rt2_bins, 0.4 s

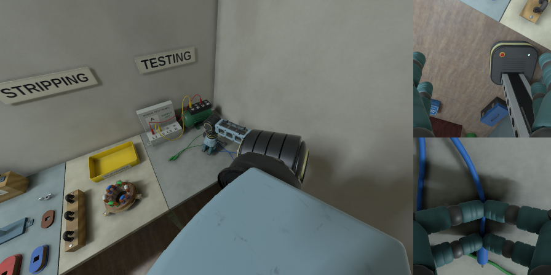R 334 -482 -7, 0 0 -100, 2 100 0, 0, tips 19 -4 108, 19 7 108, -19 7 106, -19 -7 106. L 474 308 291, 0 0 -100, 0 -100 0, 112, tips 19 66 131, 19 -66 131, -19 -66 131, -19 66 131. Base. Head -57 49. Camera 95 -65 663, 36 -55 -76, -84 -55 0

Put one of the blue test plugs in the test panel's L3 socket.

0 128 127 146 128 128 128 255 128 125 131 128 133 134 128 133 133 128 123 133 128 128 128 128 128 128 0 128 128 128 128 128 128 128 128 128 128 128 128 128 128 128 128 128
